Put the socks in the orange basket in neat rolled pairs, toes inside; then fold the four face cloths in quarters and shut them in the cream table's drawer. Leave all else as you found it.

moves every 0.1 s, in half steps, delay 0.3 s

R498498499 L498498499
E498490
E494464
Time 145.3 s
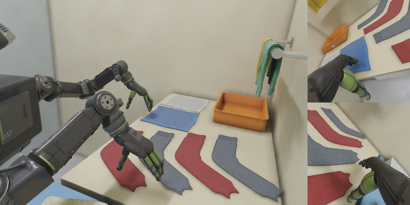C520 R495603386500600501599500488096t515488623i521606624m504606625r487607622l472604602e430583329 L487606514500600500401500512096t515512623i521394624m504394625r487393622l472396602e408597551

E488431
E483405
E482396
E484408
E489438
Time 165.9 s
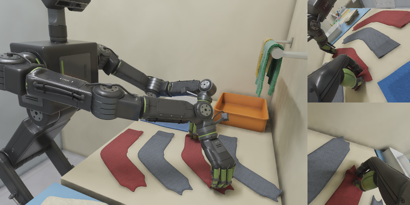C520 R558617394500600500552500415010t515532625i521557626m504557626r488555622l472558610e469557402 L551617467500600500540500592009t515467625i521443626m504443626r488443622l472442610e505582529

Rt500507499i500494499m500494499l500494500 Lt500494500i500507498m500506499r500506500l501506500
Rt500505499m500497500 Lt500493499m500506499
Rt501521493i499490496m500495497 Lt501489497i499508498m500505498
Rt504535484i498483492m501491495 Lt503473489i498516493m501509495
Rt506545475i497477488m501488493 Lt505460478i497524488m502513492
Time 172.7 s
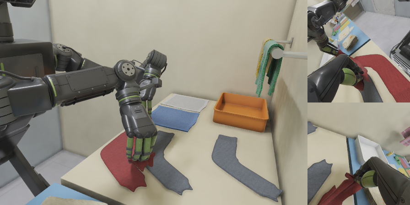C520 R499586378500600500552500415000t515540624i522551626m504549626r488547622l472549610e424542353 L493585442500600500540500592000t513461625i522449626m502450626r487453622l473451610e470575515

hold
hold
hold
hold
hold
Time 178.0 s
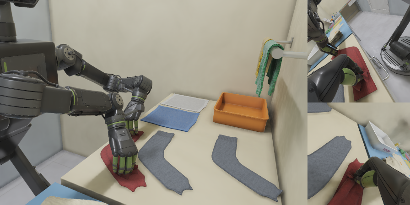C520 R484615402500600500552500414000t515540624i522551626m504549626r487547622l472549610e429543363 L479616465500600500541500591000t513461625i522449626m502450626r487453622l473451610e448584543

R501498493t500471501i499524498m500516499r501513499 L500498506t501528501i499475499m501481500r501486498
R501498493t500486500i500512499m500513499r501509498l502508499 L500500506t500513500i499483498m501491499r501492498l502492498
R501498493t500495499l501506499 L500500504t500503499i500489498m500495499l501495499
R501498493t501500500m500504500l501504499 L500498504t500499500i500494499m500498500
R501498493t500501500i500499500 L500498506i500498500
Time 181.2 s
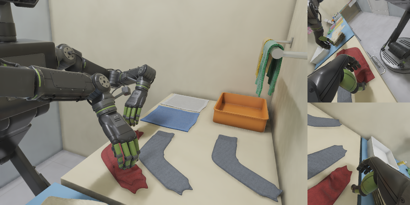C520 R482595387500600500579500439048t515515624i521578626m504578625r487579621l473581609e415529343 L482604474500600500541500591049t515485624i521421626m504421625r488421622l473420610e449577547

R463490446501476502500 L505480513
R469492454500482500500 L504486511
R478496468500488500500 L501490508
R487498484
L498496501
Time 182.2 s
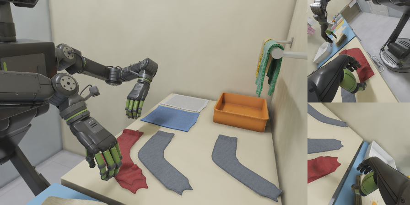C520 R472592371500600500591500460048t515515624i521578626m504578625r487579621l473581609e395528327 L484598478500600500540500591049t515485624i521421626m504421625r488421622l473420610e449574549

R477494486502486499500 L495486457500486500500t500496500i500505500m500504500r500504500l500503500
R470494480499482498500 L498482441499482498500t500500499i500501500m500500501l500505500
R464494476499478498500 L498480430499478498500t501490498i500506499m500502500
R462494476500474500500 L499480423500474500500t500498500i500501500m500503500
R462492476500472500500 L499482418500472500500t500492499i500506499m500503499
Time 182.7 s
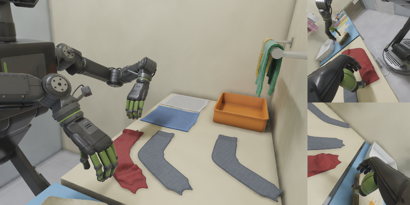C520 R468591369500600500595500468048t515515624i521578626m504578625r487579621l473581609e390528324 L484596470500600500532500595036t515479624i521429626m504427625r488428622l472424610e451576546

R463494478500472500500 L501486418500474500500t499503501i500499500m500501500
R464494480500474500500 L499490418500474500500i500498500
R465496484500474500500 L501494418499474498500
R469496487500474500500 L503496417497474499500
R470496489500472500500 L506498409497474499500
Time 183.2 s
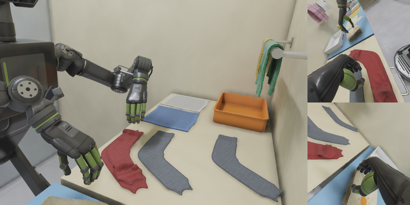C520 R459590363500600500600500492048t515515624i521578626m504578625r487579621l473581609e375530318 L485592449500600501510499600028t515474624i521432625m504429625r488429622l472427610e460579532

R470496490500472500500 L508502402500474500500
R471496492500474500500 L509504395500474500500
R472496494500474500500 L510508390499474498500
R471498497500474500500 L511512392497474499500
R474498500500474500500 L511516399497474499500
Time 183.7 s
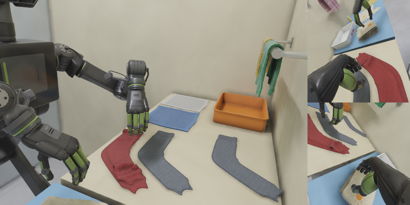C520 R450589359501600500598500519048t515515624i521578626m504578625r487579621l473581609e360533316 L487593421499600501483499599032t515477624i521430625m504429625r488429622l472427610e468582507

R480498504500478500500e486494502 L512520411499476498500
R488498503 L510520429499478498500
L506512461498484501500
L502504488
hold
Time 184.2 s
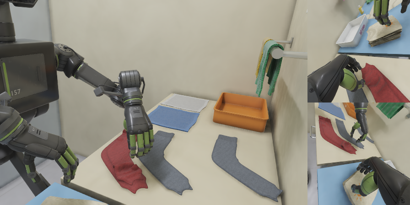C520 R445589358501600500593499537048t515515624i521578626m504578625r487579621l473581609e354534315 L490597397500600501463499593032t515477624i521430625m504429625r488429622l472427610e469582488

hold
hold
R499498503
L500498504
L500498506
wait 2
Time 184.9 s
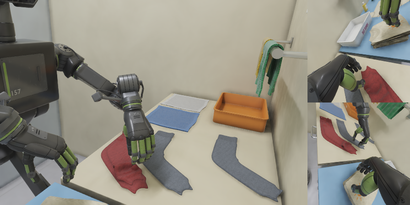C520 R444589358500600500593500537048t515515624i521578626m504578625r487579621l473581609e354534316 L490598393500600500459500591032t515477624i521430625m504429625r488429622l472427610e468582483

hold
L500510500500498500500
L501522497500496500500
L503532497500492500500
L502536495500490500500
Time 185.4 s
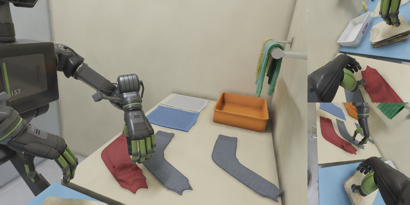C520 R444589358500600500593500537048t515515624i521578626m504578625r487579621l473581609e354534316 L491599394500600500458500591032t515477624i521430625m504429625r488429622l472427610e468583483

L502540495499490498500
L502540495499490498500
L503534497500492500500
L501524497500494500500
L500514500
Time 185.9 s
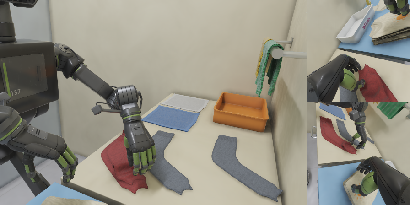C520 R444589358500600500593500537048t515515624i521578626m504578625r487579621l473581609e354534316 L491610392500600500451500587032t515477624i521430625m504429625r488429622l472427610e465587483

hold
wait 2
L499500503
L501506502
L501510502
L499512503
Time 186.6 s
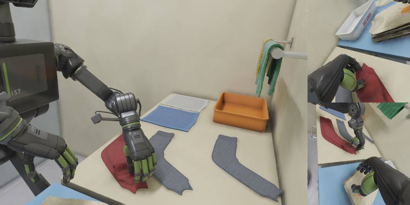C520 R444589358500600500593500537048t515515624i521578626m504578625r487579621l473581609e354534316 L492613391500600500448500586032t515477624i521430625m504429625r488429622l472427610e464589483

L499510503
L499508503
L499504503
hold
hold
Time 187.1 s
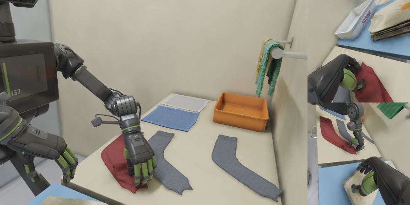C520 R444589358500600500593500537048t515515624i521578626m504578625r487579621l473581609e354534316 L492616391500600500449500586032t515477624i521430625m504429625r488429622l472427610e463590483

L499502503503500503500t500495500i500504500m500505500r500505500l500504500
L499502503506500504500
L499502503i500504500m500505500r500505500l500505500
L498502505t500495500i500504500m500505500r500505500l500505500
L497502508i500504500m500505500r500505500l500506500
L495502509t501495500i500504500m500505500r500505500l500506500
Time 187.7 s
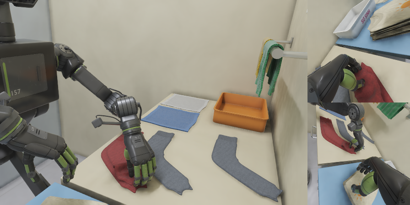C520 R444589358500600500593500537048t515515624i521578626m504578625r487579621l473581609e354534316 L492617391499600503449497586026t515474624i521433625m504433625r488433622l472430610e463590482

L495502509t500495500i500504500m500505500r500505500l500506500
L495502509497500499500t500495500i500504500m500505500r500505500l500506500
L497502508t500495500i500505500m500505500r500505500l500506500
L497502508t501495500i500505500m500505500r500506500l500506500
L497504508t501495500i500505500m500505500r500506500l501506500
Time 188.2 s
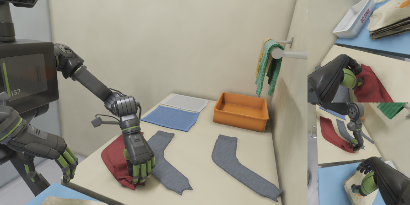C520 R444589358500600500593500537048t515515624i521578626m504578625r487579621l473581609e354534316 L491617393499600503449497586012t514468625i521439625m504441625r488441622l472440610e463590483

L496504510t500494500i500505500m500506500r500506500l501506499
L496504510t500494500i500506500m500506500r500506500
L495504509t500493500i500507499m500507499
Lt500496499m500504498
L498506505500500500500t501488496i499508497m501506497
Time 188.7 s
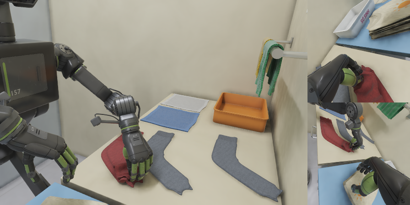C520 R444589358500600500593500537048t515515624i521578626m504578625r487579621l473581609e354534316 L490617394499600502449498586001t515462625i521445626m504447627r487450622l473450609e463591485

Lt502481493i498511496m501508496
Lt502476491i498513495m501509496
L498504505
L497498508494500496500
L496492510488500492500
L494484513481498490500
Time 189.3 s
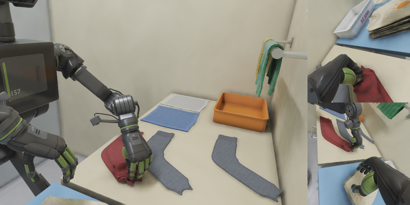C520 R444589358500600500593500537048t515515624i521578626m504578625r487579621l473581609e354534316 L490617394500600502449498586000t514462626i521447626m504449627r488453622l473451609e463591485

L493478514478498487500
L493476514475500486500
L493476514475500486500
L494480511480500489500
L495484509485500491500
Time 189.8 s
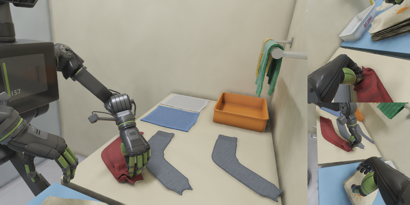C520 R444589358500600500593500537048t515515624i521578626m504578625r487579621l473581609e354534316 L489613396508599487449515585000t514461625i521447626m504450627r488453622l473451609e460596495

L498488505491500495500
hold
L499498503
hold
hold
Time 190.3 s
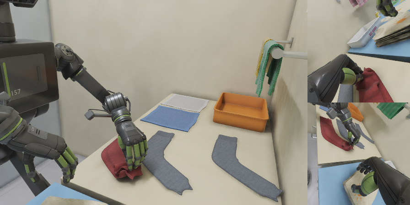C520 R444589358500600500593500537048t515515624i521578626m504578625r487579621l473581609e354534316 L488609397516595474451530582000t514461625i521447626m504449627r488453622l473451609e457598500

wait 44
L496494506497500497500
L494490511491500495500
L490486519485500491500
L486484525480500489500
L484486530478500487500
L482492531477500486500
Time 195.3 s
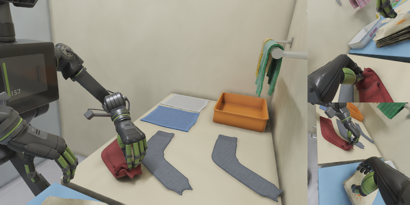C520 R444589358500600500593500537048t515515624i521578626m504578625r487579621l473581609e354534316 L488608398518594472451533581000t514461625i521447626m504449627r488453622l473451609e456599502

L482500531478500487500
L483506533480500489500
L482510531480500489500
L483512528483500490500
L487518522488500492500
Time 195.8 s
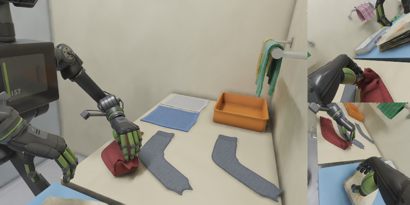C520 R444589358501600500593500537048t515515624i521578626m504578625r487579621l473581609e354534316 L484606404528584454457554572000t514461625i521447626m504449627r488453622l473451609e446604515

L491522516491500495500
L496520510
L496514506
hold
L499502503
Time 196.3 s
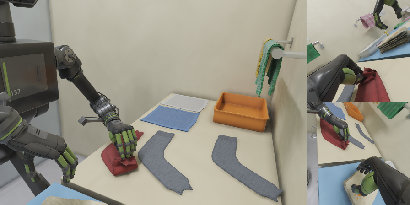C520 R444589358500600500593500537048t515515624i521578626m504578625r487579621l473581609e354534316 L480611411535575443462567564000t514461625i521447626m504449627r488453622l473451609e433609525

hold
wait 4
L499502503
L498504505
L496506506
L496506506
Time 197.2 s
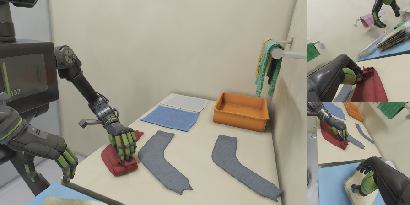C520 R444589358500600500593500537048t515515624i521578626m504578625r487579621l473581609e354534316 L480612411535575443462566564000t514461625i521447626m504449627r488453622l473451609e433609525

hold
hold
hold
hold
L498488505503500503500t502483494i500509497m500504497r499496500l499497501
